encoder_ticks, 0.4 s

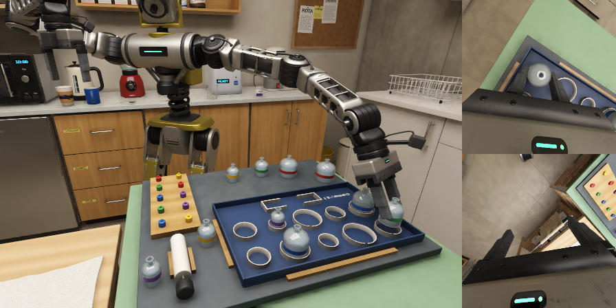R joints 112 31 -89 103 -69 97 -106, 394 -90 1130, 0 0 -100, 0 100 0, 110. L joints 48 76 -62 43 -100 46 27, 394 770 880, 28 41 -87, 83 -56 0, 42. Torso joints 441. Base. Camera 956 593 1207, -87 -30 -38, -33 94 0
3325,2401,1031,3223,1268,3154,840,110,2591,2913,1338,2540,909,2572,2360,42,441,0,0,2048

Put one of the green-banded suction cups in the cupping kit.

3325,2400,1031,3222,1268,3154,840,110,2588,2903,1335,2529,906,2562,2360,33,441,0,0,2048
